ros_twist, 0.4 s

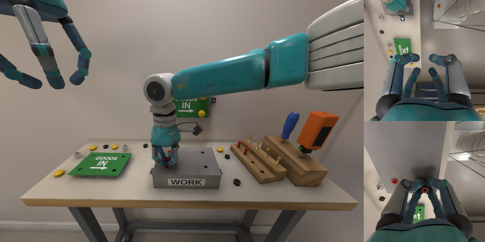R 451 46 83, -1 2 -100, -69 72 2, 4, tips 0 -8 122, 10 0 122, 0 10 123, -8 0 122. L 359 189 329, 1 -1 -100, -71 -70 0, 30, tips 0 22 123, 22 0 123, 0 -22 123, -22 0 123. Base. Head 0 25. Camera 168 0 348, 91 0 -42, 0 -100 0

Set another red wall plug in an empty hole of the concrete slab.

right_twist: {linear: {x: 0.000, y: -0.002, z: -0.009}, angular: {x: 0.02, y: 0.00, z: -1.46}}
right_gripper: {position: 0.000}
right_thumb: {thumb_x: 0.000, thumb_y: 0.000, thumb_z: 0.000}
right_index: {index_x: 0.000, index_y: 0.000, index_z: 0.000}
right_middle: {middle_x: 0.000, middle_y: 0.000, middle_z: 0.000}
right_ring: {ring_x: 0.000, ring_y: 0.000, ring_z: 0.000}
left_twist: {linear: {x: 0.000, y: 0.000, z: 0.000}, angular: {x: 0.00, y: 0.00, z: 0.00}}
left_gripper: {position: 0.029}
left_thumb: {thumb_x: 0.000, thumb_y: 0.000, thumb_z: 0.000}
left_index: {index_x: 0.000, index_y: 0.000, index_z: 0.000}
left_middle: {middle_x: 0.000, middle_y: 0.000, middle_z: 0.000}
left_ring: {ring_x: 0.000, ring_y: 0.000, ring_z: 0.000}
cmd_vel: {linear: {x: 0.000, y: 0.000}, angular: {z: 0.000}}
head: {pan: 0.00, tilt: 0.00}
